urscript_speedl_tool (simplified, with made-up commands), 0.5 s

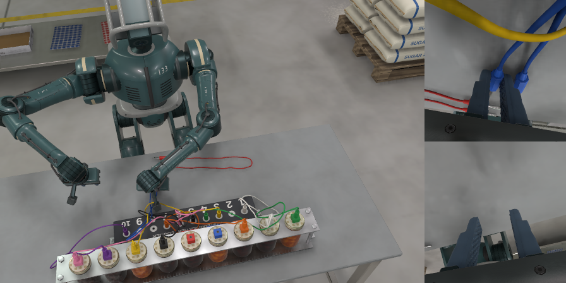R -444 1125 771, -3 92 39, -100 0 -9, 36. L -219 1214 816, -1 87 50, -100 0 -2, 13. Base. Camera 2050, 0 76 65, 100 1 0

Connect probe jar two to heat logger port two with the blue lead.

right: speedl(in_tool([0.001, -0.030, 0.001, 0.00, -0.01, -0.01]), a=5)
right: rq_move(172)
left: speedl(in_tool([-0.021, -0.056, -0.075, 0.07, 0.43, 0.14]), a=5)
left: rq_move(255)
set_base([0.000, 0.000, 0.000])
